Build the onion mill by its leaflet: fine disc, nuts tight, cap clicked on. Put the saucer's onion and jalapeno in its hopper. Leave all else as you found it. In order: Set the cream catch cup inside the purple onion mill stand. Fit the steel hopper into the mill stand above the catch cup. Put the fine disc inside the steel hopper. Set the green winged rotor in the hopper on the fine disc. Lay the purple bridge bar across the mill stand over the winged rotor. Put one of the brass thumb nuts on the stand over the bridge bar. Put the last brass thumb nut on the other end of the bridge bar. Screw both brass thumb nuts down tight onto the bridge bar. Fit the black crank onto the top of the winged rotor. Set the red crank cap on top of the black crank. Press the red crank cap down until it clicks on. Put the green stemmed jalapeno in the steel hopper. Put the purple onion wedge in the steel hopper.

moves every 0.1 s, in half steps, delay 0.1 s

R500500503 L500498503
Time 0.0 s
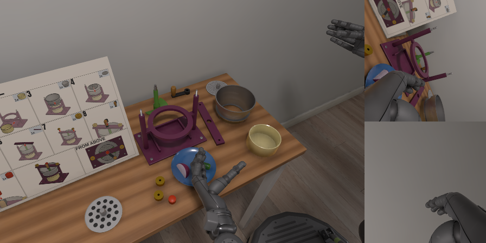C548 R615585419407492536534522591096t515488623i521606624m504606625r487607622l472604602e703642383 L527633336550483585579469447096t515512623i521394624m504394625r487393622l472396602e589639240

B500503501
B499510504
B498520508
B497531512
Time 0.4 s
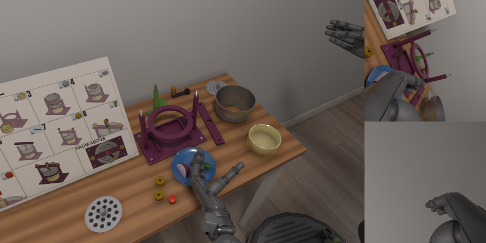C548 R613585418407492536533522592096t515488623i521606624m504606625r487607622l472604602e701642383 L526632334549483585579469448096t515512623i521394624m504394625r487393622l472396602e588639239

B496541516
B495549519
B495555521
B494560523
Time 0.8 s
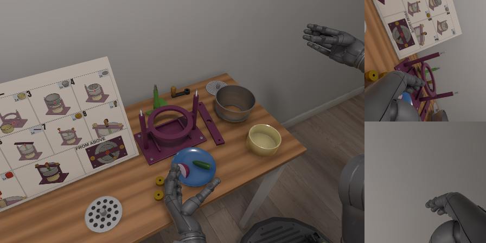C548 R591585410405492531529522593096t515488623i521606624m504606625r487607622l472604602e683642379 L508632321545483588582469452096t515512623i521394624m504394625r487393622l472396602e576639231

B493562525
B493564526
B493565525
B494563524
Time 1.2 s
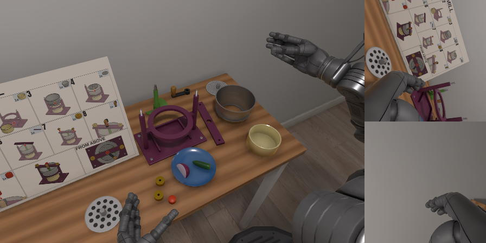C548 R559585395403492524522522595096t515488623i521606624m504606625r487607622l472604602e654642371 L483632301539482591585469458096t515512623i521394624m504394625r487393622l472396602e558639216

R500500503 B494558523
B495554521
B495547518
B496538515
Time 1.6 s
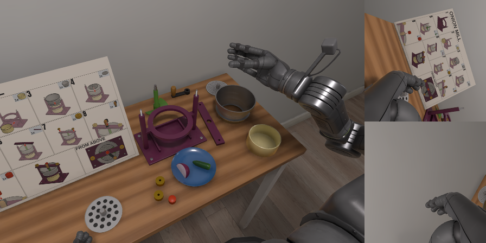C548 R531585379402492518516522596096t515488623i521606624m504606625r487607622l472604602e627642362 L461633281533482593588469463096t515512623i521394624m504394625r487393622l472396602e542639200

B497529512
B499518507
hold
L504498505
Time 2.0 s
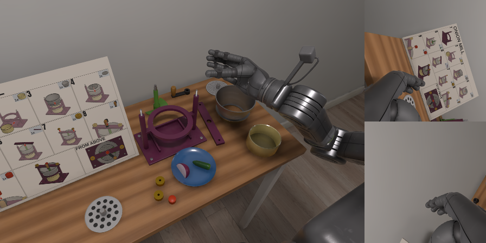C548 R519585371401492515513522597096t515488623i521606624m504606625r487607622l472604602e614642356 L452633271530482594589469466096t515512623i521394624m504394625r487393622l472396602e534639191

hold
hold
hold
hold
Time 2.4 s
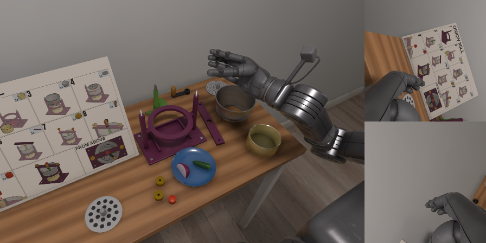C548 R520585372402492515513522597096t515488623i521606624m504606625r487607622l472604602e613642356 L453632272530483594589469466096t515512623i521394624m504394625r487393622l472396602e534639192

hold
hold
hold
hold
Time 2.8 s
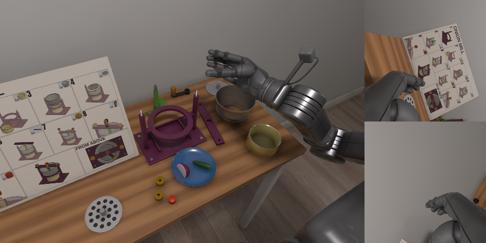C548 R519585372401492515513522597096t515488623i521606624m504606625r487607622l472604602e613642356 L452633271530482594589469466096t515512623i521394624m504394625r487393622l472396602e533639192

R497500500503498498500
R491502495507494492500
R484504490512490486500
R479506483519484479500e502486516
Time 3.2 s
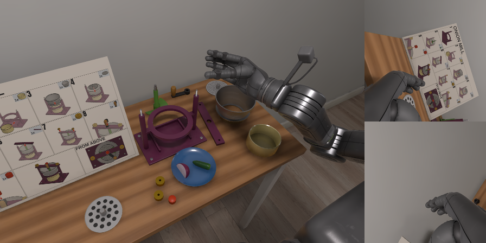C548 R518586371401495513511519598096t515488623i521606624m504606625r487607622l472604602e613642357 L452633271530482594589469466096t515512623i521394624m504394625r487393622l472396602e533639192

R474508477527480473500e504484517
R469514471533474468500e505478522
R465516466538470464500e507470531
R469522464543466461500e509466534
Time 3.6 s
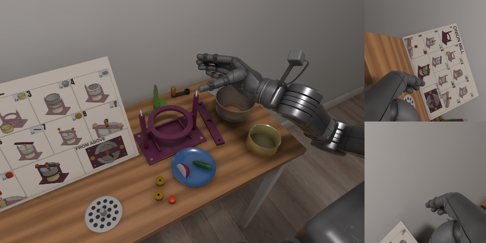C548 R513588365401512499499499600096t515488623i521606624m504606625r487607622l472604602e614638360 L452633271530482594589469466096t515512623i521394624m504394625r487393622l472396602e533639192

R470524462549464459500e510462535
R473530460555460456500e512456537
R477534462558458457500e514452537
R485538466559456458500e517450538
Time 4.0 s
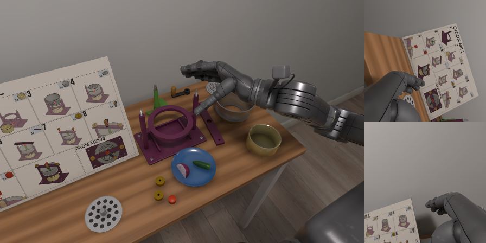C548 R507595357410541485471471591096t515488623i521606624m504606625r487607622l472604602e615631367 L452633271530482594589469466096t515512623i521394624m504394625r487393622l472396602e533639192

R492538471563454460500e519448536
R498538476563454463500e520446535
R505536481564452464500e521442532
R510534490560454470500e522440531
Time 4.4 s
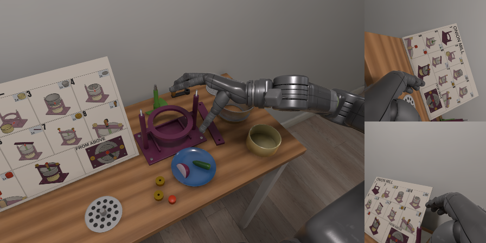C548 R507603351430570484437451560096t515488623i521606624m504606625r487607622l472604602e618621374 L452633271530482594589469466096t515512623i521394624m504394625r487393622l472396602e534639192

R515530496560452473500e524440530
R517524502557454478500e526440526
R519518508553456480500e525442521
R519512511550458486500
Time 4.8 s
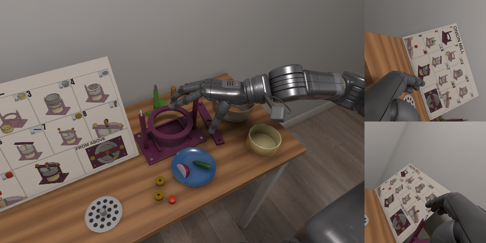C548 R510609350447585495416448517096t515488623i521606624m504606625r487607622l472604602e622610379 L452633271530482594589469466096t515512623i521394624m504394625r487393622l472396602e534639192

R518508516545462489500
R518502519541464493500
R516498523537468496500
R515494522534472498500
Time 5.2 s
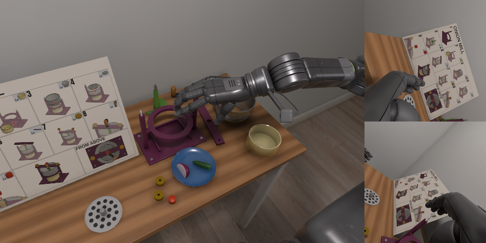C548 R513611353452587509413454481096t515488623i521606624m504606625r487607622l472604602e627600382 L452633271530482594589469466096t515512623i521394624m504394625r487393622l472396602e534639192

R512492521530476499500
R511490520524480501500
R508490519520484502500e517472502
R507492518517488502500e514476502
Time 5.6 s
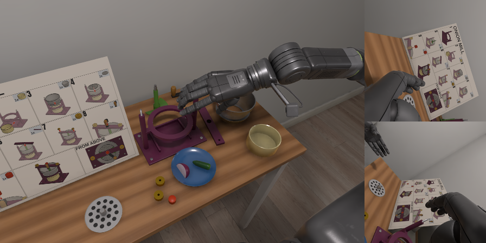C548 R515609357450585518418460460096t515488623i521606624m504606625r487607622l472604602e631593383 L452633271530482594589469466096t515512623i521394624m504394625r487393622l472396602e534639192

R506492513512490503500e510480500
R503494510508494501500
R502496506504496502500
hold
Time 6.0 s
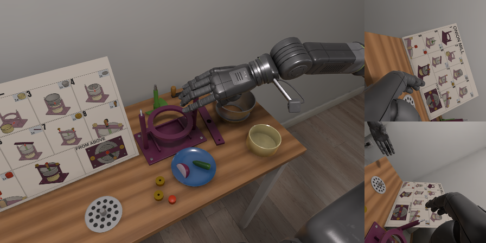C548 R516608359448583522421463452096t515488623i521606624m504606625r487607622l472604602e633589383 L452633271530482594589469466096t515512623i521394624m504394625r487393622l472396602e534639192

hold
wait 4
R499500506
hold
hold
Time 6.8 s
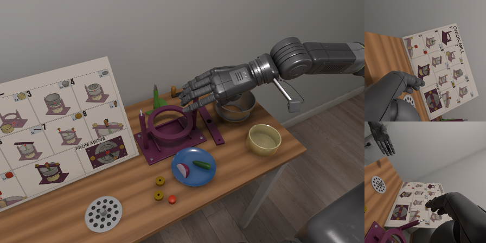C548 R516608359448582521421462452096t515488623i521606624m504606625r487607622l472604602e634589383 L452633271530482594589469466096t515512623i521394624m504394625r487393622l472396602e534639192

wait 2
Rt500498500i500503499m500501500
Rt500491496i500511495m500507497r500504498l500501499
Rt500484491i500516491m500515491r500509495l499507495
Rt502480486i500518487m500516488r500518488l499511492
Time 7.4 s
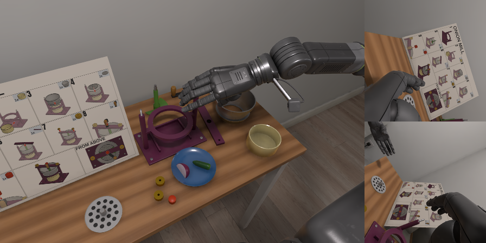C548 R516608359448582521421462452096t515482620i521612622m504611623r487609620l472604602e634589383 L452633271530482594589469466096t515512623i521394624m504394625r487393622l472396602e534639192

Rt502485488i500515487m500515488r500519486l498518484
Rt500492492i500509490m500510491
Rt497497497m500506495r500506494
Rt499499498
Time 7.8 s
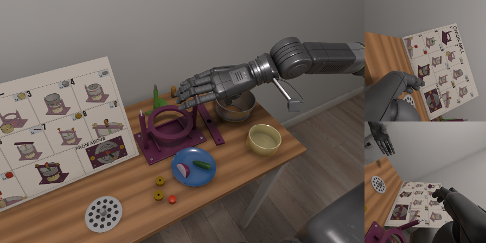C548 R516608359448582521421462452096t516464607i521629608m504629609r487629606l471620590e634589383 L452633271530482594589469466096t515512623i521394624m504394625r487393622l472396602e534639192

Rt500501501i500498502m500499502r500498502l500499501
R510504503503498500500t500507507i500492507m500492507r500492507l501495505 L499498506500502503500
R525510503506494501500t500512510i500488510m500488510r500489510 L496496511501504507500
R553524506510488500500t500509507i500497501m500499500r500494505l500500499 L493490523501508517500
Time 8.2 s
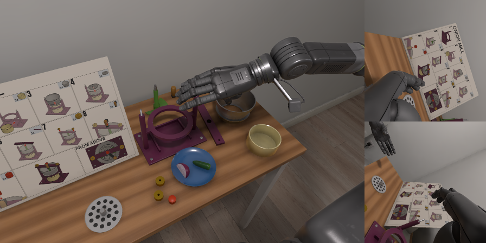C548 R517608359447582522421463451096t515468611i521625612m504625613r487625610l472616593e634589383 L452633272531483594589470465096t515512623i521394624m504394625r487393622l472396602e533639192

R580536510516482500500t500510505i500494502m500497500r500495503l500499500 L491484533502510524500
R602548513520476499500t500497498i500497503m500496503 L488480543502514534500
R612552513521474501500t500498498i500499502m500496503 L487480548502516537500
R615554513523472500500t500498499i500498502m500497503 L487478551503518539500
